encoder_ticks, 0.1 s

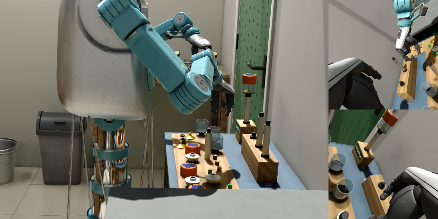R joints 45 18 -73 111 19 -78 46, 385 34 945, 0 0 -100, 83 56 0, 21, tips 15 21 124, 15 72 125, 7 43 75. L joints -12 44 25 130 85 -75 -33, 344 293 1063, 17 -20 -97, -60 75 -26, 72, tips 15 12 123, 15 -105 124, 6 -44 74. Torso joints 412. Base. Camera 133 -1652 1404, 3 97 -26, 100 -2 3
2555,2248,1216,3311,2264,1165,2575,21,15,21,124,15,72,125,7,43,75,1909,2553,2335,3530,3011,1197,1670,72,15,12,123,15,-105,124,6,-44,74,412,0,0,2048

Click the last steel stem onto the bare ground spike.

2519,2238,1178,3323,2212,1167,2600,22,15,21,124,15,72,125,6,44,75,1908,2551,2334,3529,3010,1198,1668,72,15,12,123,16,-106,124,6,-43,74,412,0,0,2048
